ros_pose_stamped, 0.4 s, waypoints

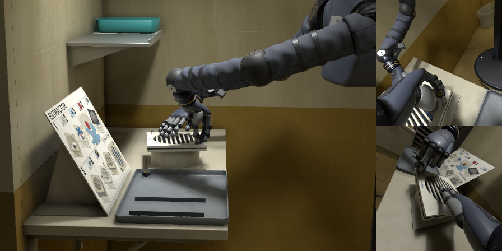R 521 -298 52, 5 20 -98, 61 77 19, 29, tips 56 104 74, 27 143 97, 4 153 102, -18 145 97, -40 123 85. L 489 -133 101, 0 0 -100, 62 78 0, 18, tips 15 -30 125, 24 -61 126, 6 -64 125, -10 -43 56, -22 -42 51. Camera 710 1782 563, -9 -97 -21, -100 9 1
right_pose: {position: {x: 0.5211, y: -0.2983, z: 0.0517}, orientation: {x: -0.324, y: -0.940, z: -0.103, w: 0.011}}
right_gripper: {position: 0.0294}
right_thumb: {thumb_x: 0.0558, thumb_y: 0.1039, thumb_z: 0.0744}
right_index: {index_x: 0.0266, index_y: 0.1432, index_z: 0.0970}
right_middle: {middle_x: 0.0045, middle_y: 0.1535, middle_z: 0.1017}
right_ring: {ring_x: -0.0176, ring_y: 0.1449, ring_z: 0.0974}
right_little: {little_x: -0.0399, little_y: 0.1225, little_z: 0.0848}
left_pose: {position: {x: 0.4889, y: -0.1326, z: 0.1013}, orientation: {x: -0.329, y: -0.944, z: -0.001, w: 0.003}}
left_gripper: {position: 0.0180}
left_thumb: {thumb_x: 0.0151, thumb_y: -0.0296, thumb_z: 0.1246}
left_index: {index_x: 0.0238, index_y: -0.0615, index_z: 0.1259}
left_middle: {middle_x: 0.0059, middle_y: -0.0638, middle_z: 0.1250}
left_ring: {ring_x: -0.0099, ring_y: -0.0429, ring_z: 0.0558}
left_little: {little_x: -0.0217, little_y: -0.0420, little_z: 0.0512}

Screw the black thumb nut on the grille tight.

right_pose: {position: {x: 0.5180, y: -0.3006, z: 0.0423}, orientation: {x: -0.326, y: -0.941, z: -0.082, w: 0.026}}
right_gripper: {position: 0.0147}
right_thumb: {thumb_x: 0.0558, thumb_y: 0.1040, thumb_z: 0.0743}
right_index: {index_x: 0.0267, index_y: 0.1429, index_z: 0.0970}
right_middle: {middle_x: 0.0031, middle_y: 0.1386, middle_z: 0.1156}
right_ring: {ring_x: -0.0177, ring_y: 0.1417, ring_z: 0.1013}
right_little: {little_x: -0.0398, little_y: 0.1229, little_z: 0.0855}
left_pose: {position: {x: 0.4915, y: -0.1333, z: 0.1044}, orientation: {x: -0.088, y: -0.996, z: -0.002, w: 0.003}}
left_gripper: {position: 0.0290}
left_thumb: {thumb_x: 0.0160, thumb_y: -0.0240, thumb_z: 0.1248}
left_index: {index_x: 0.0230, index_y: -0.0703, index_z: 0.1261}
left_middle: {middle_x: 0.0059, middle_y: -0.0707, middle_z: 0.1249}
left_ring: {ring_x: -0.0099, ring_y: -0.0419, ring_z: 0.0568}
left_little: {little_x: -0.0217, little_y: -0.0420, little_z: 0.0522}
